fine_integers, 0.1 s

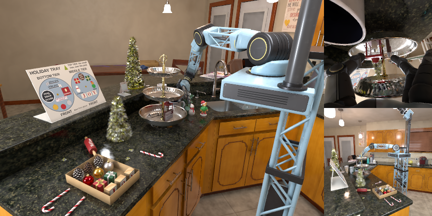R 718 -362 147, 11 73 -67, -96 26 13, 73, tips 0 -49 176, 30 125 157, 0 47 178, -30 125 157. Base. Camera -94 1044 681, 52 -78 -35, -83 -56 1
71785,-36236,14677,-14334,19867,7730,7271,0,-4914,17571,3034,12452,15721,0,4688,17809,-3034,12457,15698,0,0,0

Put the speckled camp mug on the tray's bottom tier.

71521,-37617,15366,-14017,19721,7465,7844,0,-5314,17571,3034,12489,15697,0,5087,17809,-3034,12399,15728,11,-1,3
